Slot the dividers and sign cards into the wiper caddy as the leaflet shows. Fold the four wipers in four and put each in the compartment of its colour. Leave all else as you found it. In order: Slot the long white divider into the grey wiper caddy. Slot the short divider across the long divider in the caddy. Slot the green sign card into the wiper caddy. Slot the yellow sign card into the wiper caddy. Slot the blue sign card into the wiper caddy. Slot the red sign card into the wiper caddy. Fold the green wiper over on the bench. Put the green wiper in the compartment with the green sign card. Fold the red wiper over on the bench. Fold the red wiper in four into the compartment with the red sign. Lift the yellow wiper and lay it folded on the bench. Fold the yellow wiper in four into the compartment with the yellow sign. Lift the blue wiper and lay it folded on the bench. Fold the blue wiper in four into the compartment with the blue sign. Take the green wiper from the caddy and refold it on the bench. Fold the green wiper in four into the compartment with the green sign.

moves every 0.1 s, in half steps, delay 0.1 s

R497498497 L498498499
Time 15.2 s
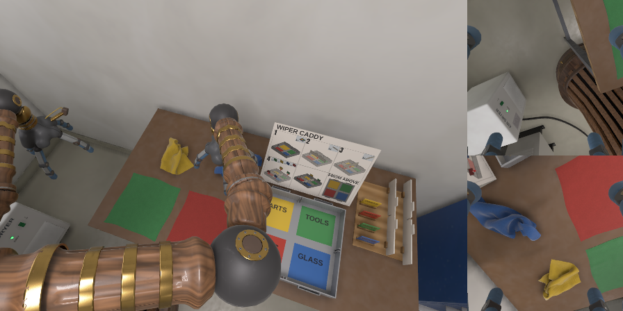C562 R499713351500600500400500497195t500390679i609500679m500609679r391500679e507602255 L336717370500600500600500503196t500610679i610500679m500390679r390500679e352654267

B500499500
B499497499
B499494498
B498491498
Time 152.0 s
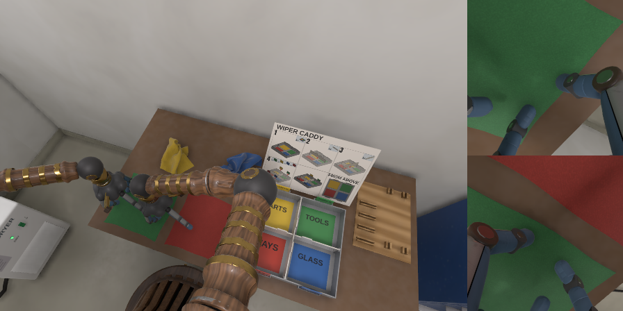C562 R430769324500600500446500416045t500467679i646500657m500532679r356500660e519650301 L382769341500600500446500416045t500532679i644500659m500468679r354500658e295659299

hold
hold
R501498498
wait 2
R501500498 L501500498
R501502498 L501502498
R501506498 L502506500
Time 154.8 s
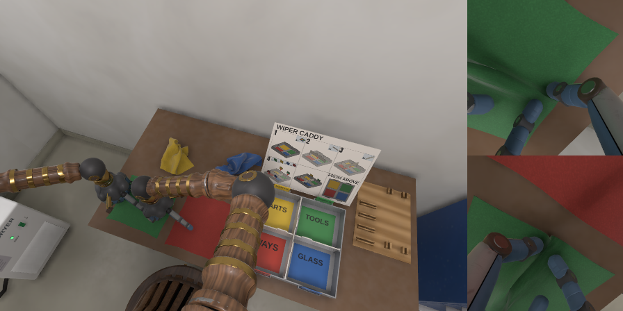C562 R430773324500600500446500416014t500485678i646500657m500518679r357500660e518652300 L383772342500600500446500416013t500515679i643500660m500483679r354500658e296660299

Rt500504500m500496500 Lt500495500m500505500
Rt500504500m500495500 Lt500495500m500505500
Rt500504500m500495500 Lt500496500m500504500
R501500498t500504500 Lt500496500m500504500
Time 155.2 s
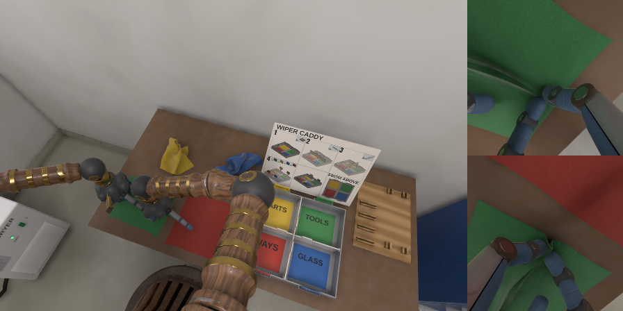C562 R430773324500600500446500416002t500490679i646500657m500512679r357500660e518652300 L383772342500600500446500416000t500509679i643500660m500489679r354500658e296660299

Rt500505500m500496500 Lt500501500m500505500
Rt500505500m500495500 Lt500489494i501500499m500516491r503500502
Rt500505500m500499500 Lt500478485i498500502m500531478r508500506
Rt500514492i497500503m500482489r499500499 Lt500468477i494500505m500540465r508500506
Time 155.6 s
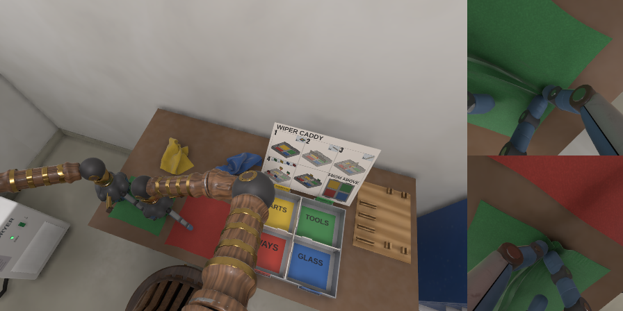C562 R430772324500600500446500416000t500492681i646500657m500511680r357500660e518652300 L383772342500600500446500416000t500509679i642500661m500491679r358500660e296660299

Rt500526482i493500506m500466475r502500502 Li492500506r508500506
Rt500533475i493500506m500455463r506500505 Li492500506r508500506
Ri492500506r508500506 Li494500504m500540466r508500505
Ri492500506r509500506 Li498500501r508500505
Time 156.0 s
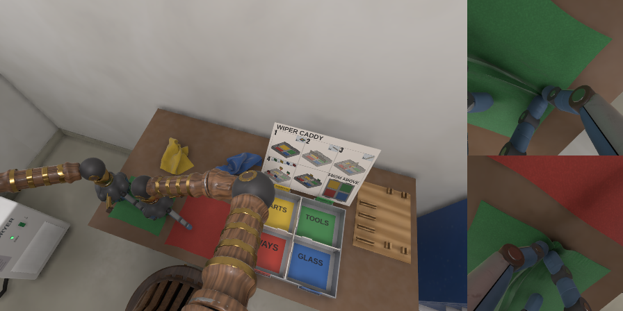C562 R430772325500600500446500416000t500493680i639500664m500510679r363500665e518652300 L383772342500600500446500416000t500508679i629500671m500491679r368500668e296660300

Ri492500506r507500505 Lr508500505
R501500496i492500505r508500505 L499502496i502500498r507500504
R501498496i492500505r508500505 L499498496r507500504
R501492498i493500505e501492504 L500492498r507500504
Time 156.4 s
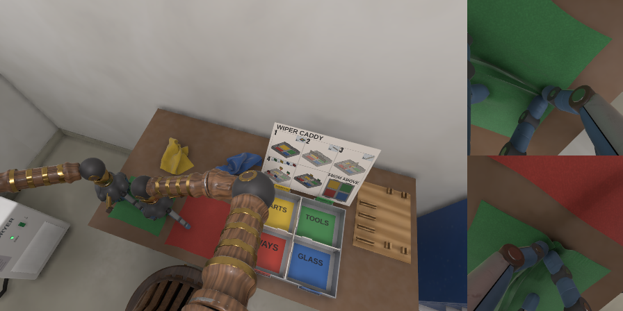C562 R430772324500600500446500416000t500492680i628500671m500510679r373500672e518652300 L382772342500600500446500416000t500508679i624500674m500491679r377500673e296660299

R501486498i492500504r505500503e503488505 L501486498r506500503
R501480498i496500502r504500502e505488505 L501482498r506500503
R501478498i500500499e505490503 L501478496
R501478498i497500501r502500501e505490503 L501476498i506500496
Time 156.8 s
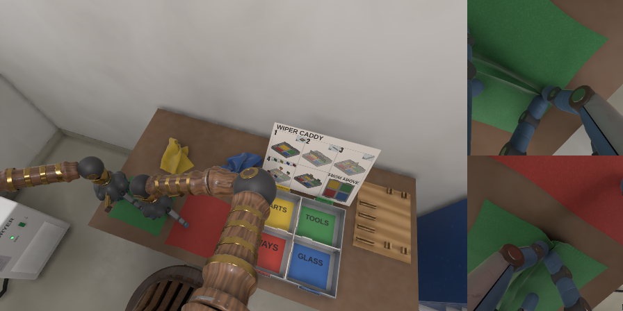C562 R430768324500600500447500416000t500492680i623500674m500510679r379500675e519649301 L382769342500600500446500416000t500508679i623500675m500491679r384500676e295659299

R501478498r503500501e505488503 L501478498
R501478498i494500503e505486505 L501478498
R501478498i495500502r503500501 L500478498
R501482498r503500501 L500480498
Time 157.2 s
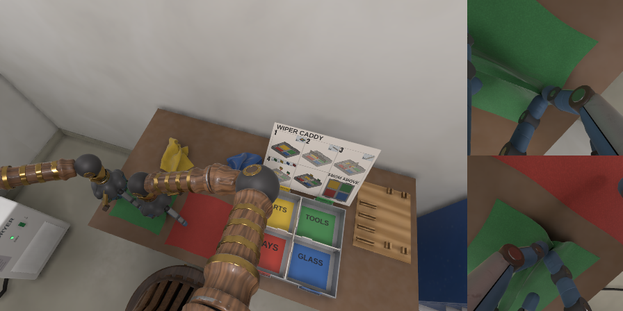C562 R430764324500600500446500416000t500492680i617500676m500510679r382500676e520647302 L382764342500600500446500416000t500508679i624500674m500491679r384500677e294657300

R501484498 L501482498
R501488498 L501488498
R501492498 L501494498
L501496498
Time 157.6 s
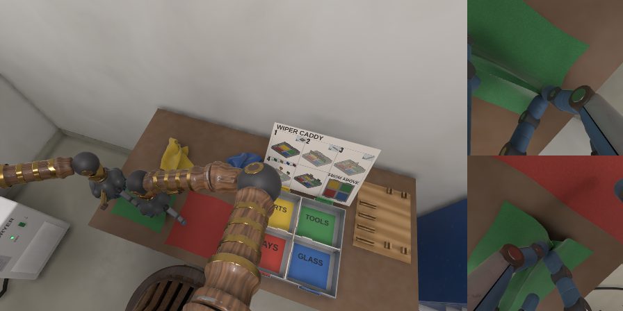C562 R430761324500600500446500416000t500492680i615500677m500510679r384500677e521646303 L383761342500600500446500416000t500508679i624500674m500491679r384500677e293656300

hold
R500498498
hold
hold
hold
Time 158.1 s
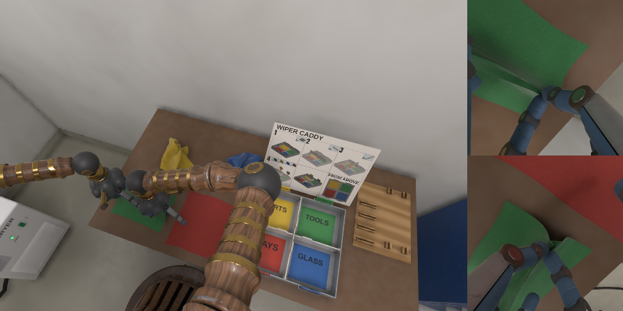C562 R430761324500600500446500416000t500492680i615500677m500510679r384500677e521645303 L382761342500600500446500416000t500508679i624500674m500491679r384500677e293656300

R501496498 L501496498
R501490498 L501490496
R501484496 L499482494
R501478494 L499476494
R501472494 L499472494
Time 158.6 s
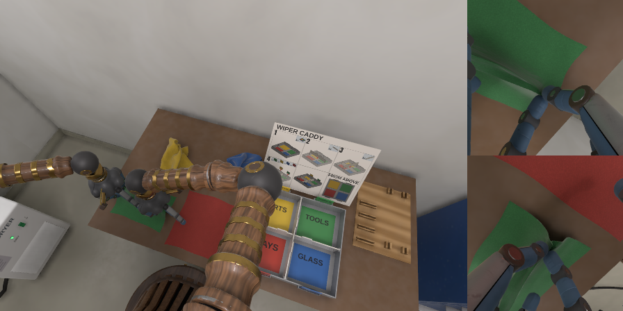C562 R430759324500600500446500416000t500492680i615500677m500510679r384500677e522644303 L382759341500600500446500416000t500508679i624500674m500491679r384500677e292654300

R501470494 L499468494e494484508
R500468492 L500468490e494482508
R499468488 L497470488
R499470486 L496470484
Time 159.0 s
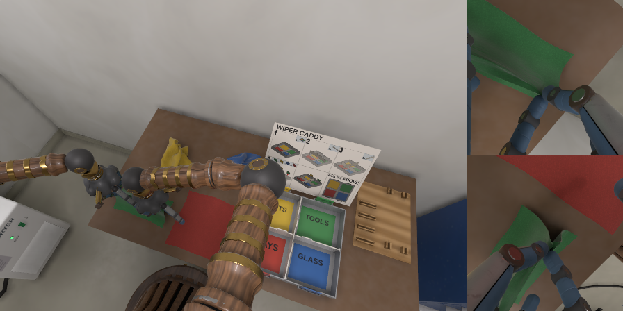C562 R429752323500600500446500416000t500492680i615500677m500510679r384500677e524641304 L382752340500600500446500416000t500508679i624500674m500491679r384500677e289650300

R496472482 L495472481
R495474479 L495474477
R495478477 L494478475
R494480475e499490504 L492480473
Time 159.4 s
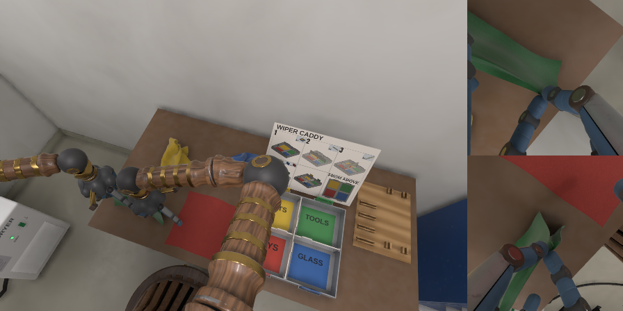C562 R428746319500600500446500416000t500492680i615500677m500510679r384500677e525639304 L380746336500600500446500416000t500508679i624500674m500491679r384500677e286648298

R494482475e497490505 L494480473
R493482477e499496502 L494482475
R495486479e499498502 L495486479
R496490484e499496502 L496490484
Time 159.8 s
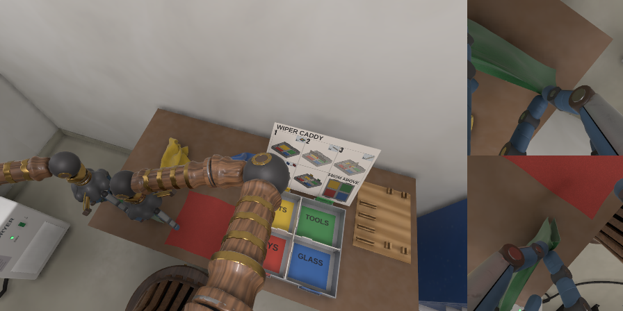C562 R427742315500600500446500416000t500492680i615500677m500510679r384500677e525637305 L379742331500600500446500416000t500508679i624500674m500491679r384500677e284646295

R498494490e499498502 L498494490
R501496494 L501496494
hold
hold
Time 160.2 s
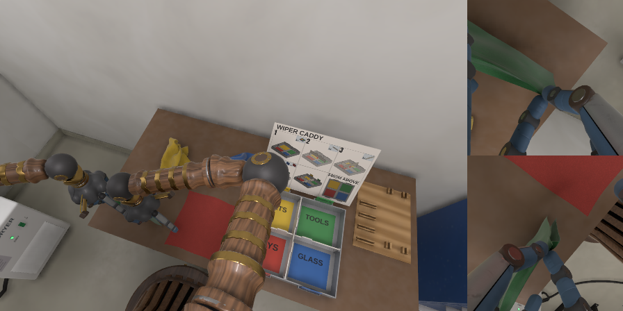C562 R426741313500600500446500416000t500492680i615500677m500510679r384500677e524637305 L378741329500600500446500416000t500508679i624500674m500491679r384500677e283646294

hold
hold
hold
hold
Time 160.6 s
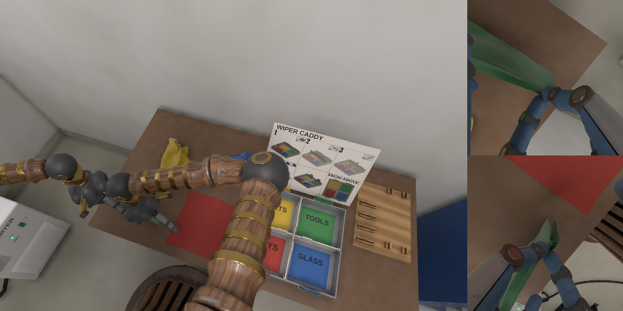C562 R426741313500600500446500416000t500492680i615500677m500510679r384500677e524637305 L378741329500600500446500416000t500508679i624500674m500491679r384500677e283646294

hold
hold
hold
R502502500 L500500500
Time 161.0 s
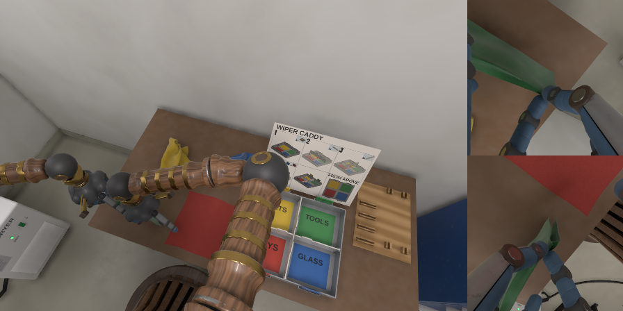C562 R426741313500600500446500416000t500492680i615500677m500510679r384500677e524637305 L378741329500600500446500416000t500508679i624500674m500491679r384500677e283646294

R502506501 L502504501
R503510503 L503510505
R504516507 L504516509
R507520513 L505520513
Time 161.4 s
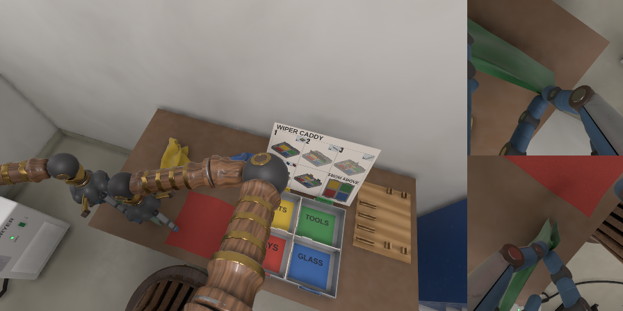C562 R426744315500600500446500416000t500492680i615500677m500510679r384500677e524638305 L378744331500600500446500416000t500508679i624500674m500491679r384500677e284647295

R508522515 L508520515
R508520519 L508520517
R508518519 L508518519
R509516521 L509516521
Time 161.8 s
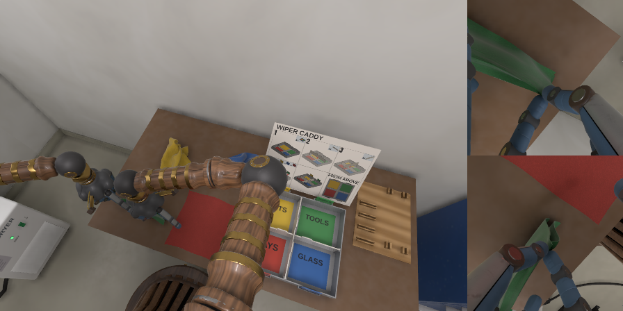C562 R428749319500600500447500416000t500492680i615500677m500510679r384500677e524640304 L380749335500600499446500416000t500508679i624500674m500491679r384500677e287650297

R508516519 L509516521
R509516521 L509516521
R509516521 L509514521
R509516521e496500501 L509514521
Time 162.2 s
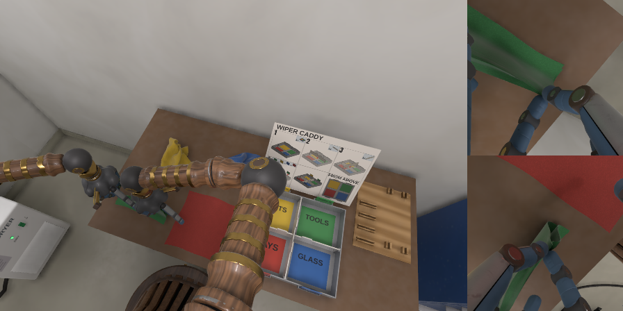C562 R430753324500600500447500415000t500492680i615500677m500510679r384500677e523642304 L382753341500600500446500416000t500508679i624500674m500491679r384500677e290652300

R511516520 L509516521
R511516522 L509516521
R509516521 L509516521
R509516521 L509516521
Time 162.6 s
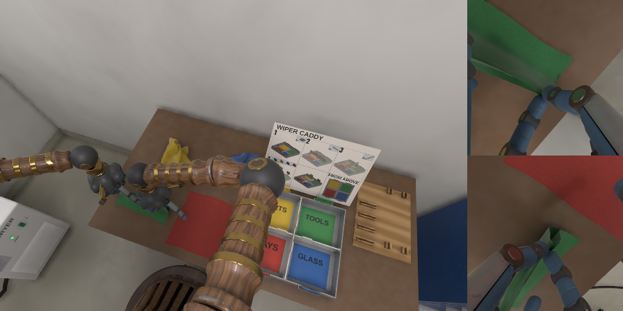C562 R431757330500600500447500415000t500492680i615500677m500510679r384500677e522642304 L383757346500600499446500416000t500508679i624500674m500491679r384500677e294654303

R509516521 L509516521
R509516521 L509516521
R508516519 L509516521
R508518519 L508516519
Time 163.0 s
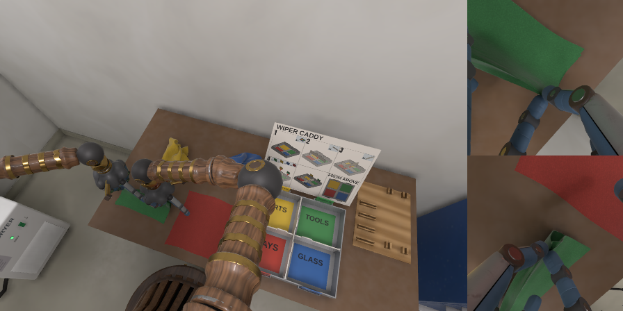C562 R433761335500600500447500415000t500492680i615500677m500510679r384500677e521644303 L385761351500600499446500416000t500508679i624500674m500491679r384500677e297656306

R511518520 L508516519e521504518
R511516520 L509516521
R509516521 L509516521
R509518521 L508516519
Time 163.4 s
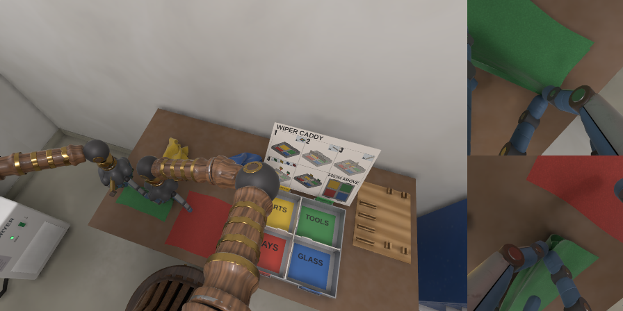C562 R435765340500600500446500416000t500492680i615500677m500510679r384500677e519646303 L387765356500600499446500416000t500508679i624500674m500491679r384500677e301657309

R509516521 L507516521
R508514519e488504503 L509516521
R509514521e488504503 L509514521
R509512521e490506500 L509510521
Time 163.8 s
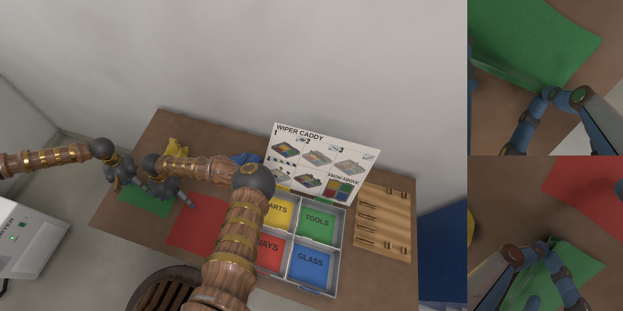C562 R437769345500600500447500415000t500492680i615500677m500510679r384500677e517647303 L388769361500600500446500416000t500508679i624500674m500491679r384500677e305659311

R510508516e492504500 L508506517
R507504511 L507504511
R503502505 L503502505
hold
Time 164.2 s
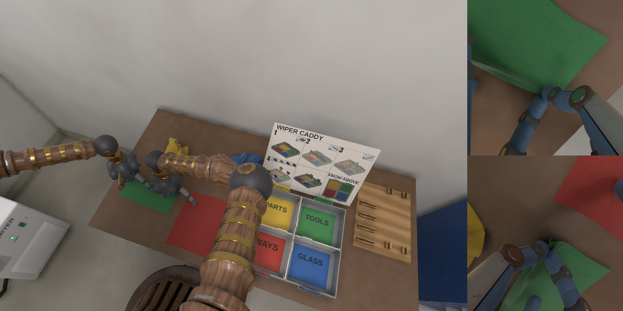C562 R438771348500600500446500416000t500492680i615500677m500510679r384500677e516648303 L390771365500600500446500416000t500508679i624500674m500491679r384500677e308660313

hold
R501498498
hold
Rt500532476i501500500m500457465 Lt500470478m500539467
R501494498t500521484i508500496m500469476r492500496 L500494500t500480485i509500494m500528477r492500496
R501492498t500500494i517500491m500494492r480500489 L500490500t500500495i517500488m500504493r483500491
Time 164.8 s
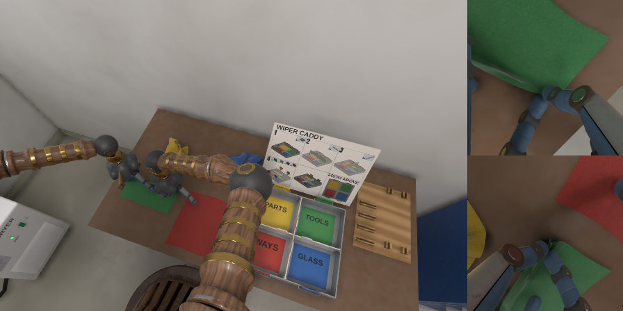C562 R438771349500600500446500416000t500492680i617500676m500510679r383500676e516648303 L390771365500600500446500416000t500508679i624500674m500491679r383500676e308660313

R501494498t500486498i522500487m500513499r480500488 L501492498t500516501i515500489m500487500r474500483
Rt500482500i520500487m500516500r484500489 Lt500517501i518500486m500484501r481500487
Rt500484502i515500488m500518503r486500489 Lt500516502m500483503r485500489
Rt500494501m500508502 Lt500505500i510500491m500492502r494500495
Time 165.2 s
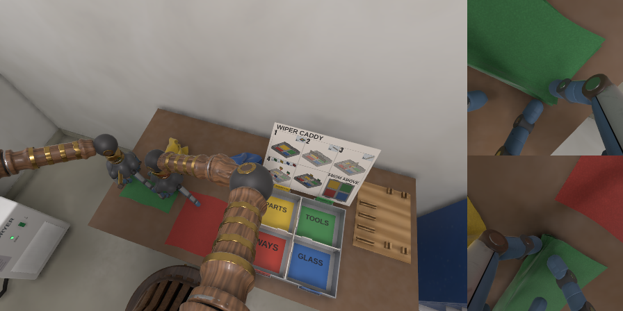C562 R438770349500600500446500416029t500475679i643500661m500523678r360500662e516647303 L390770365500600500446500416029t500525679i642500662m500477678r357500660e307660313

Rm500502501 Li505500496m500498501r497500497
Rt500502500i505500496 Lt500498500i503500497r499500499
Ri505500496
Rt500501500 Lt500499500i501500499
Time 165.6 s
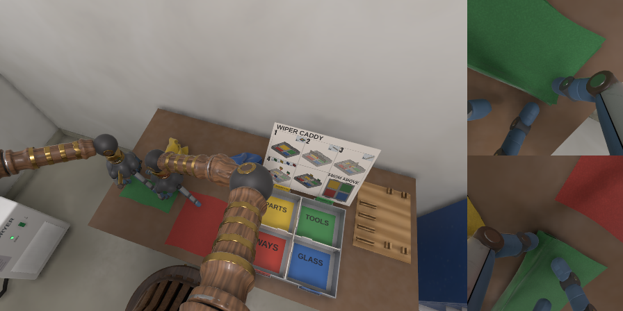C562 R438770349500600500446500416030t500475679i643500660m500525679r354500658e516647303 L390770365500600500446500416031t500525679i646500658m500475679r354500657e307660313

R501496498
R501488498 L501494498
R501476496 L501488498
R501458494 L500482498
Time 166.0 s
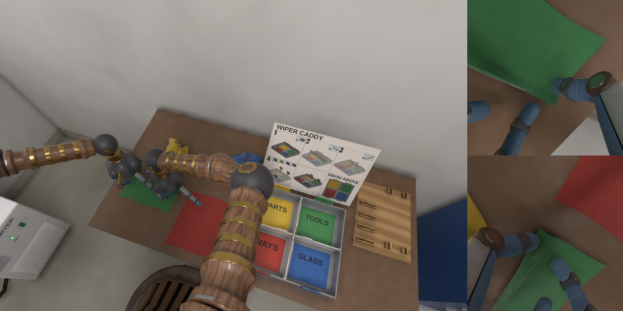C562 R438768348500600500447500416030t500475679i646500658m500525679r354500658e518646304 L390769365500600500446500416030t500525679i646500657m500475679r354500657e307659313

R499442494500502502500 L499474496
R498440492500512502500e516470508 L499464496
R495448487498522500500 L493460497
R492456483498528500500 L477462499
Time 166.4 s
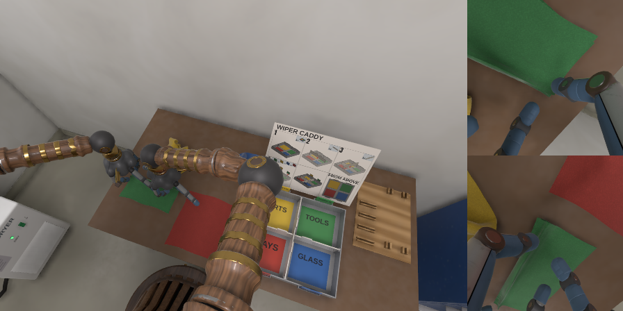C562 R437755347499600500439500421030t500475679i646500658m500525679r354500658e522640305 L389762365500600500446500416030t500525679i646500657m500475679r354500657e304656313

R490464482500530500500 L466468502e477474497
R484472485500530500500 L456474504e474474494
R481480490498532500500 L450480506e473478490
R480490492498532500500 L449482504e474480487
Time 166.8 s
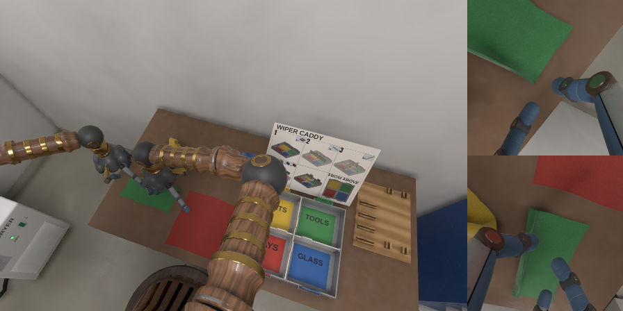C562 R434749344499600500422500438030t500475679i646500658m500525679r354500658e523640305 L379756366500600500446500416030t500525679i646500657m500475679r354500657e297651310

R483494496500530500500 L452482505
R483496496500530500500 L452482505
R481498496500530500500 L452482505
R477498497500530500500 L450480506
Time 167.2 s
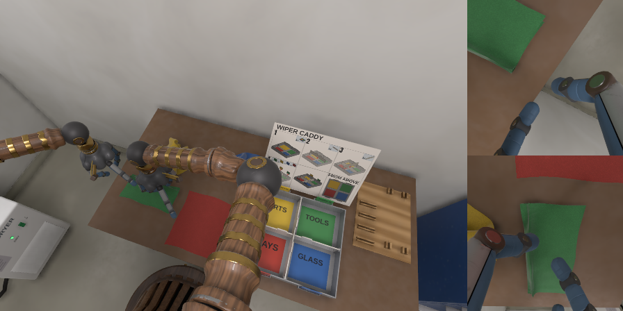C562 R429749344499600500409499459030t500475679i646500658m500525679r354500658e520643304 L368753368500600500446500416030t500525679i646500657m500475679r354500657e291646306

R475498498500530500500e474510504 L449482504
R477498497500532500500e474508504 L449482504
R477498497500532500500e476512502 L450482506
R477498497500530500500e476512502 L452482505
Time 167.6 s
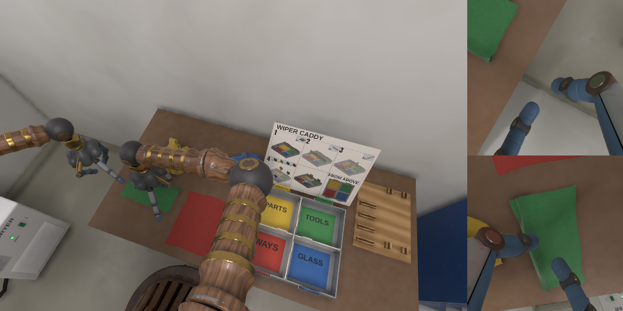C562 R424748344500600500402500480030t500475679i646500658m500525679r354500658e516644305 L358749369500600500446500416030t500525679i646500657m500475679r354500657e286643302

R477500497500530500500 L452480505
R477498497502530500500 L452480505
R477498497502530500500 L452482505e483478490
R477498497500530500500 L454484505e486478493
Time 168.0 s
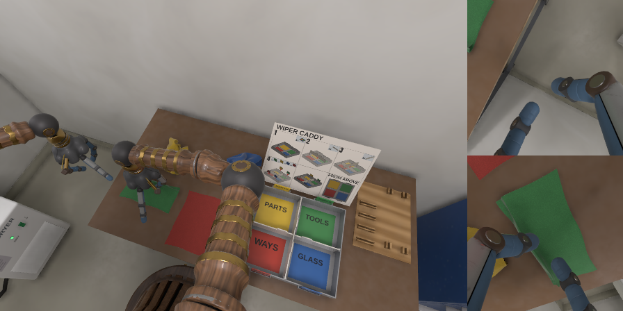C562 R418748344500600500400500506030t500475679i646500658m500525679r354500658e510648305 L345745371500600500446500416030t500525679i646500657m500475679r354500657e280637297

R477498497500530502500 L460484503
R481498496500528502500 L467486501
R485498495500524500500 L476490502
R489498496502516500500 L484492500
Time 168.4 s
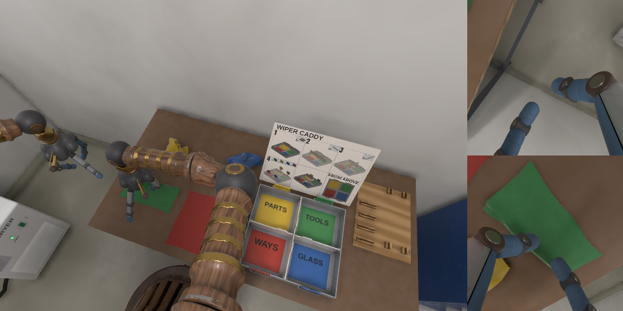C562 R413748344500600499404500528030t500475679i646500658m500525679r354500658e507651304 L337743372500600500446500416030t500525679i646500657m500475679r354500657e278634294

R493500497502508500500 L491494498
R498498499500504500500
R500498498 L500498498
hold
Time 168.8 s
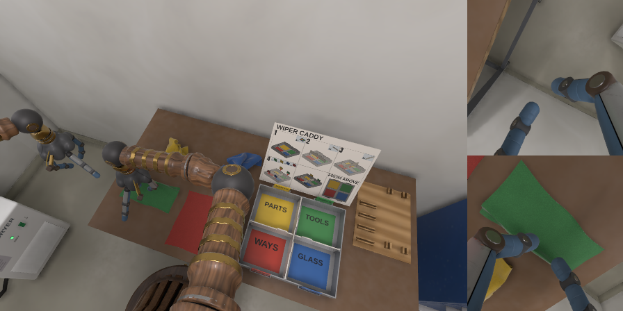C562 R412748344500600500405500532030t500475679i646500658m500525679r354500658e505651304 L336742372500600500446500416030t500525679i646500657m500475679r354500657e277633293

hold
R500504498t500497500m500503500
R500510498t500496500m500504500e490498502
R498520500m500503500
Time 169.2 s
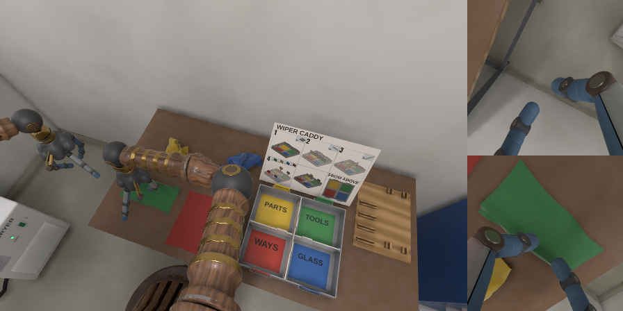C562 R412750344500600500405500532035t500473679i646500658m500527679r354500658e505651304 L336742372500600500446500416030t500525679i646500657m500475679r354500657e277633293

R497530503
R495540503
R493544506
R495546503
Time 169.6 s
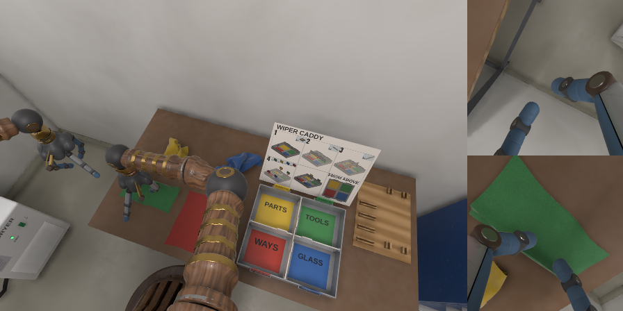C562 R410759345500600499405500532037t500471679i646500658m500528679r354500657e500655303 L336742372500600500446500416030t500525679i646500657m500475679r354500657e277633294

R497546503502498501500e474514494
R499540502
R500534498
R501524498
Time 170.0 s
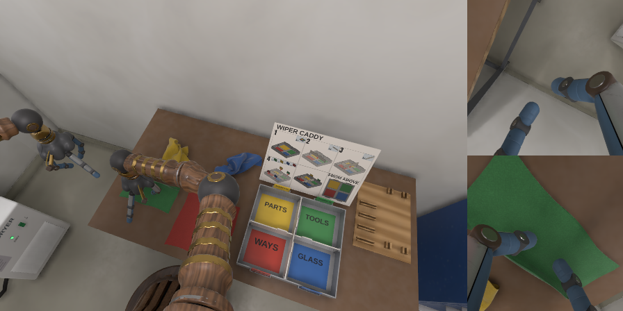C562 R409768346500600500405500531037t500471679i646500658m500528679r354500657e496658301 L336742372500600500446500416030t500525679i646500657m500475679r354500657e277633294

R501512498
R501504498
hold
hold
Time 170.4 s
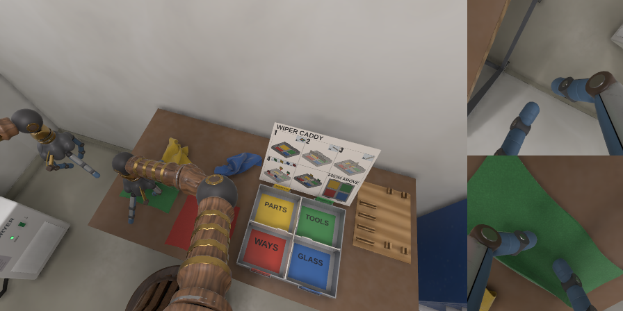C562 R409770346499600500405499531037t500471679i646500658m500528679r354500657e495659301 L336742372500600500446500416030t500525679i646500657m500475679r354500657e277633294

hold
R501500498
R503502497
R501504496
R501504496500502498500
R501504498
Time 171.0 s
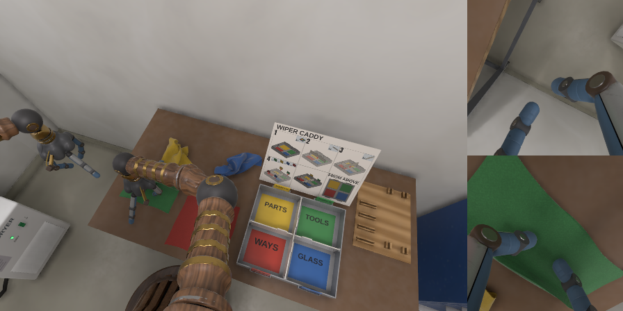C562 R409771346500600500405500531037t500471679i646500658m500528679r354500657e494660300 L336742372500600500446500416030t500525679i646500657m500475679r354500657e277633294

R501504498
R503504497
R503502497
R501502498
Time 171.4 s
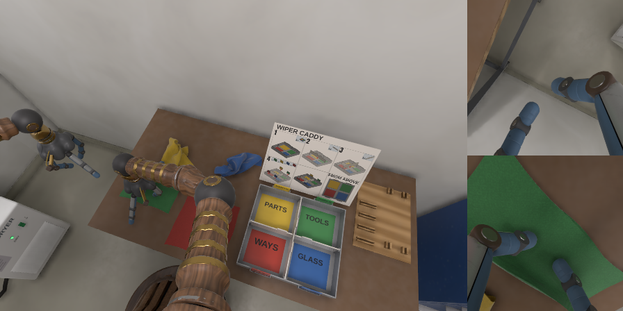C562 R409772346500600500405500532037t500472679i646500658m500528679r354500657e494660300 L336742372500600500446500416030t500525679i646500657m500475679r354500657e277633294

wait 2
Rt500502500m500498500
Rt500504500m500496500
hold
Rt500504500m500496500
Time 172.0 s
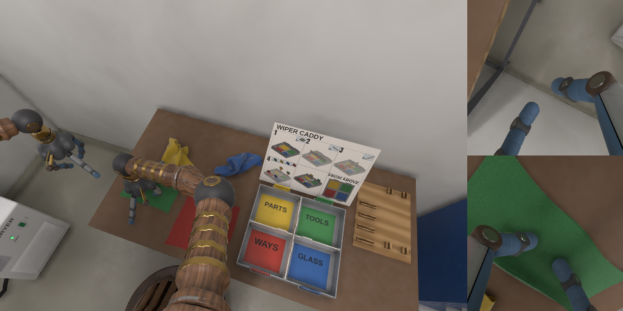C562 R409772346500600500405500532032t500475678i646500658m500526678r354500657e494660300 L336742372500600500446500416030t500525679i646500657m500475679r354500657e277633294

Rt500504500m500496500
Rm500496500
Rt500504501m500496501
Rt500504501m500496501
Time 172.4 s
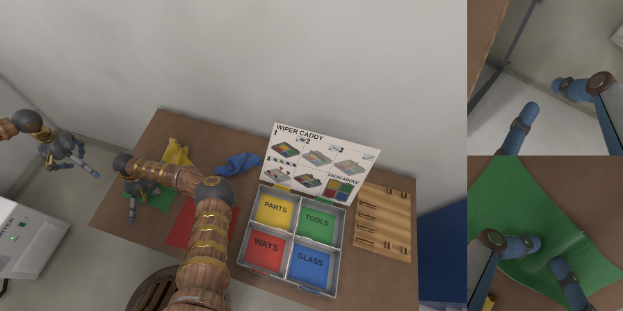C562 R409773346500600500405500532022t500479678i646500658m500521678r354500657e494660300 L336742372500600500446500416030t500525679i646500657m500475679r354500657e277633294

Rt500504500m500496500
Rt500505500m500494500
Rt500505500m500495500
Rt500504500m500495500
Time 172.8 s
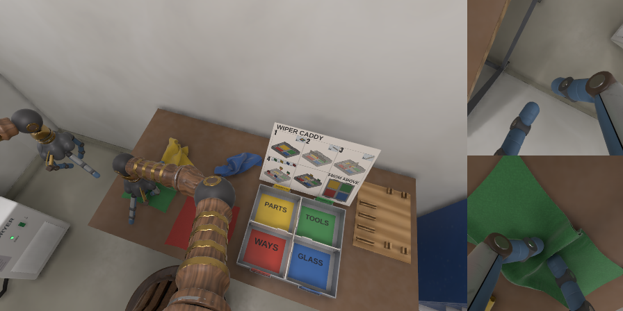C562 R409772346500600500405500532010t500486679i646500658m500516679r354500657e494660300 L336742372500600500446500416030t500525679i646500657m500475679r354500657e277633294

Rt500504500m500495500
Rt500504500m500495500
Rt500504500m500495500
Rt500505500m500494501
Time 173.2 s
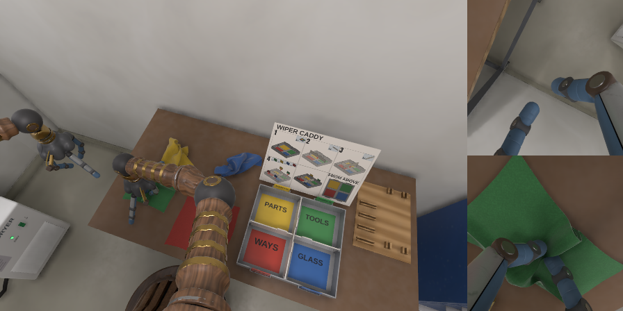C562 R409772346500600500405500532001t500490679i646500658m500511679r354500657e494660300 L336742372500600500446500416030t500525679i646500657m500475679r354500657e277633294

Rt500506497m500491495r501500501
Rt500519488i497500503m500474482r506500505
Rt500530479i493500506m500460467r507500506
Rt500533477i492500506m500455463r508500506
